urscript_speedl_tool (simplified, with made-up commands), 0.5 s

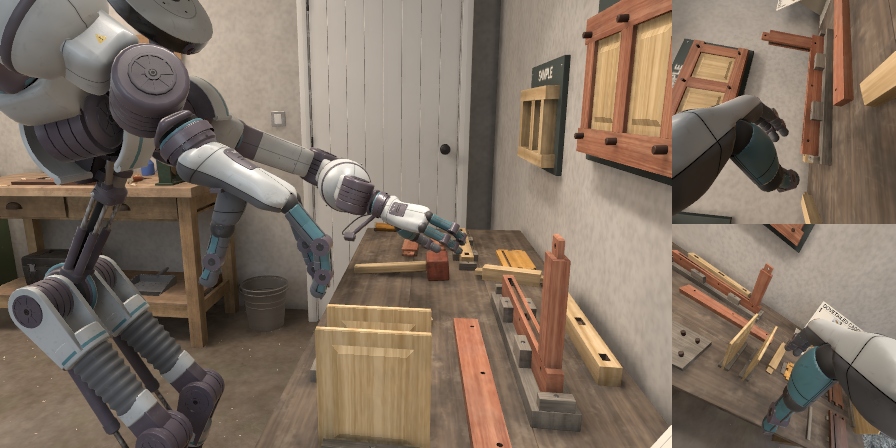R -94 195 582, 0 100 0, 98 0 -18, 119, tips 21 -14 152, 30 130 154, 6 130 155. L 253 316 1139, 78 61 16, -42 32 85, 66, tips 21 -14 153, 34 -101 155, 9 -101 154. Base. Camera 466, -1 22 98, 100 2 0

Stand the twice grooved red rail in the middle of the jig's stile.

right: speedl(in_tool([0.000, 0.000, 0.000, 0.00, 0.00, 0.00]), a=5)
right: rq_move(0)
right: set_thumb([0.000, 0.000, 0.000])
right: set_index([0.000, 0.000, 0.000])
right: set_middle([0.000, 0.000, 0.000])
left: speedl(in_tool([-0.090, 0.206, 0.058, -0.28, 0.29, -0.28]), a=5)
left: rq_move(113)
left: set_thumb([0.000, 0.000, 0.000])
left: set_index([0.000, 0.000, 0.000])
left: set_middle([0.000, 0.000, 0.000])
set_base([0.000, 0.000, 0.000])
